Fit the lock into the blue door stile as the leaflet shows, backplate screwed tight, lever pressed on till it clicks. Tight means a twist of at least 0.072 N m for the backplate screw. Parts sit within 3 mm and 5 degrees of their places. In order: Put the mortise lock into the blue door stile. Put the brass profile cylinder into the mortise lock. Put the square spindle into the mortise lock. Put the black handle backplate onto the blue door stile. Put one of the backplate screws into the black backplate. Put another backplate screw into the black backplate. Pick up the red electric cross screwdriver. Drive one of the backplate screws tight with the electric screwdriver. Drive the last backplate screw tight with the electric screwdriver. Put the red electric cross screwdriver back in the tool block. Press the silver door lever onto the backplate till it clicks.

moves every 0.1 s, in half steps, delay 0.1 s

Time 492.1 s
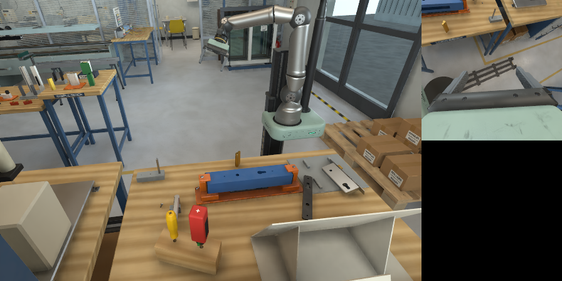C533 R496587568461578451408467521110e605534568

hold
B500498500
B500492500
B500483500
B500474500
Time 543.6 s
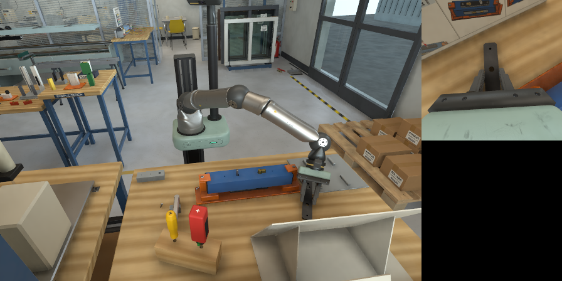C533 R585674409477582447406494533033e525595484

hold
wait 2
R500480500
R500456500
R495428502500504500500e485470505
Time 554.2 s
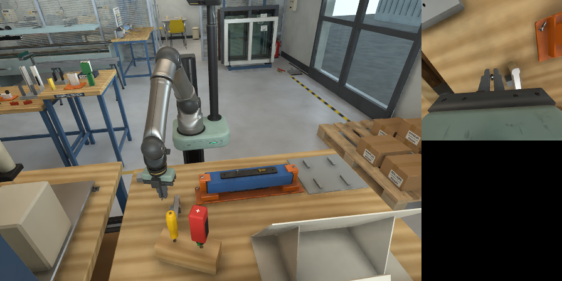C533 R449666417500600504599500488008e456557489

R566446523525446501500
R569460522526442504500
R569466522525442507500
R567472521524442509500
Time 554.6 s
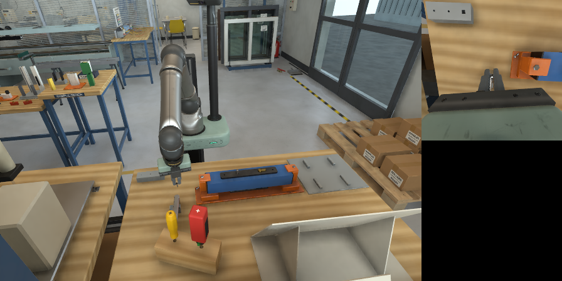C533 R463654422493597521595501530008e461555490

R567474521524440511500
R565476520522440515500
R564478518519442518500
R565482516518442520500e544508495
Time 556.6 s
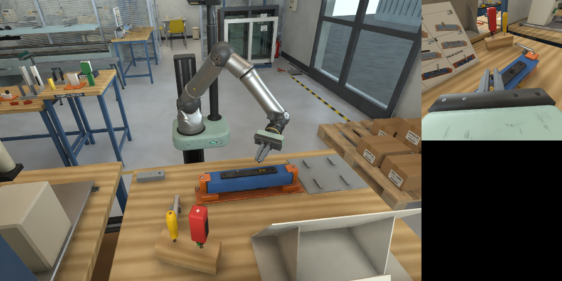C533 R543641434453533418413500550008e510557505

R567528508481452506500
R547534507488466504500
R523536502493484502500
R508524501497494501500
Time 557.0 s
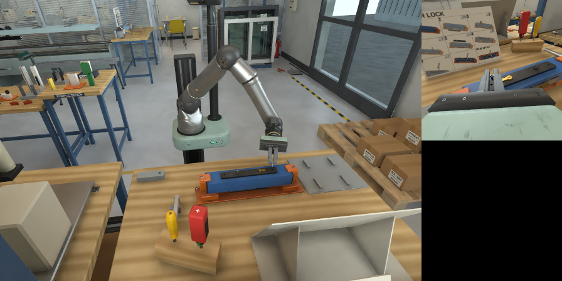C533 R555647436479521404402500521008e516561506

hold
hold
R498500499
hold
hold
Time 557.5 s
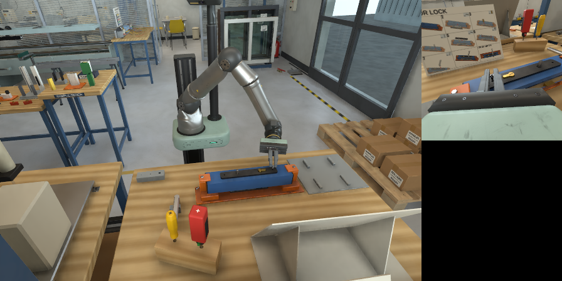C533 R556649436481520404402500520008e517563505

hold
R501500498
R500500496502500501500
R500504496504500501500
R501508498
R500510500
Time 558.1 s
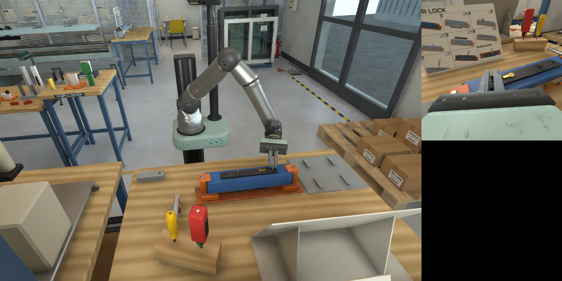C533 R556649435481521404402499520008e517563505

R500508500
R500510500
R500510500
R500506500
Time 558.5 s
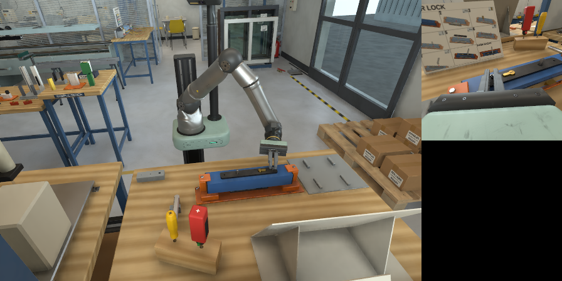C533 R556652435481521404402499520008e518564504

hold
hold
hold
hold
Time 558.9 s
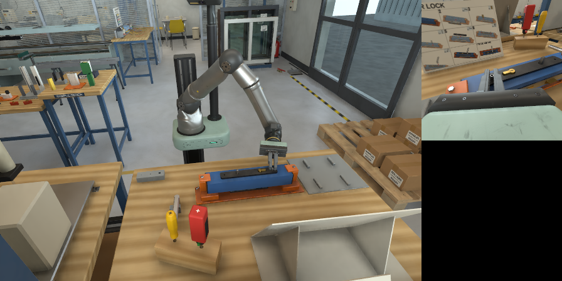C533 R556653435481521404402499520008e518565504

R500500500500500500508
hold
hold
hold
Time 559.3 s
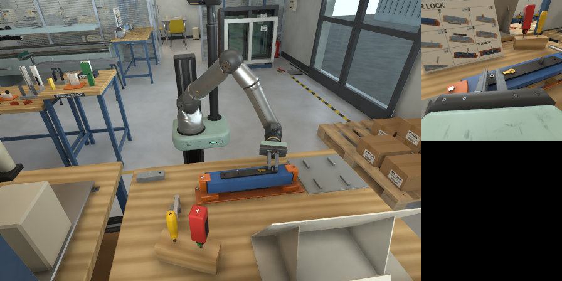C533 R556652435481522404402499520016e518565504

hold
R500500500
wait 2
R498478499
R494454500503502499500
R467448496515506495500
R437454491528512489500
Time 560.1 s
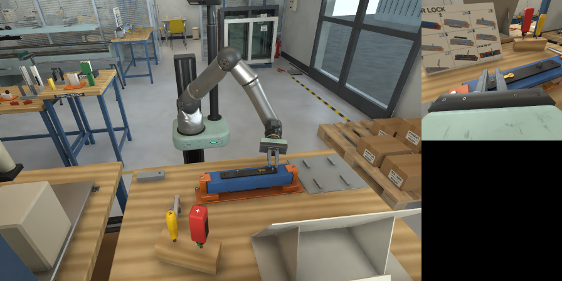C533 R555647435480522405402499520016e516561506

R412470490540518485500
R400492492547518483500
R397504491546518479500
R396510493547520477500
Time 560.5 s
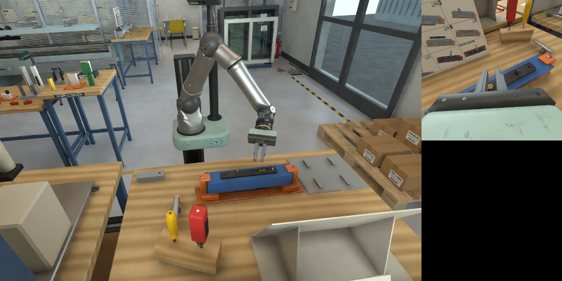C533 R537641433473550418405502532016e496547512

R398512494545520476500
R400514494544518474500
R399516496545518472500
R400518494543518471500
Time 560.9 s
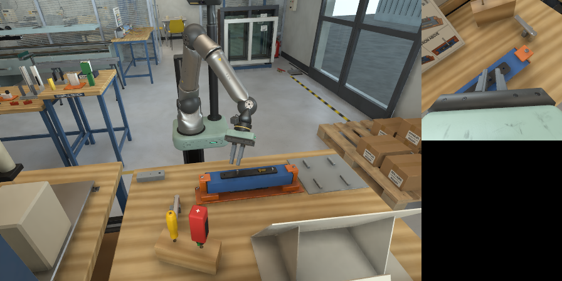C533 R514644432476579444412506546016e480541517

R402518493542516469500
R406518494541516466500
R406518494539516465500e425514467
R410518494534514466500
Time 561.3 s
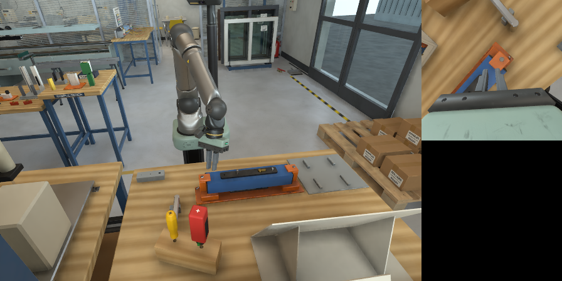C533 R492648430492596475420509560016e466541514

R421518494529512468500
R439524496523510474500
R467548498514506486500
R487568500
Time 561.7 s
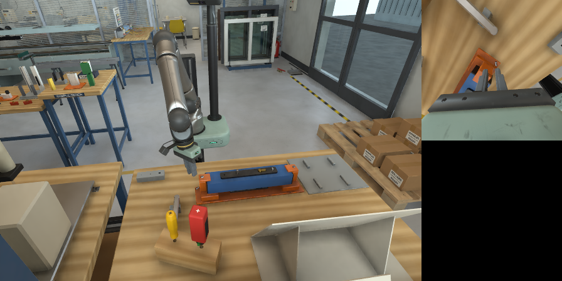C533 R475652429514599496429513570016e451546506

R498564499
R499548502500500500500
R499526502
hold
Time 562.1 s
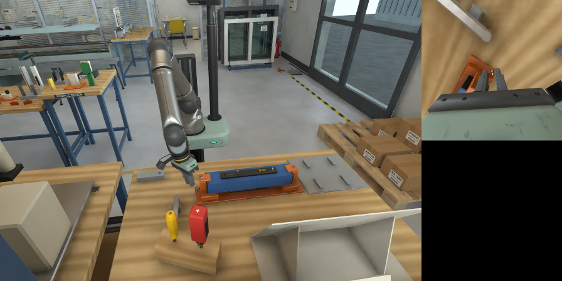C533 R473665429516599499430512570016e447551499

hold
hold
hold
R508518501502496501500
R512534502501492503500
